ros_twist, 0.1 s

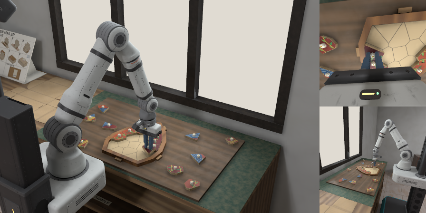R 444 -124 807, 0 0 -100, 0 100 0, 13. Base. Camera -787 -958 1849, 74 46 -49, 53 -85 0

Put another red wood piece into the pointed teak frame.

twist: {linear: {x: 0.007, y: 0.007, z: -0.025}, angular: {x: 0.00, y: 0.00, z: 0.00}}
gripper: {position: 0.006}
cmd_vel: {linear: {x: 0.000, y: 0.000}, angular: {z: 0.00}}
